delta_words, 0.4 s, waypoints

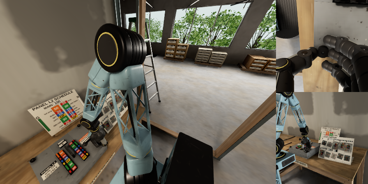R -283 721 365, 1 100 0, -85 1 52, 19, tips 0 -20 175, 30 11 175, 0 22 178, -30 11 175. Base. Camera 835, 0 56 83, 100 0 0

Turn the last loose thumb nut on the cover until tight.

R left 6 up 2 near 2 cw 45 close 15t500513495i500500500m500492498r500500500 B500500500
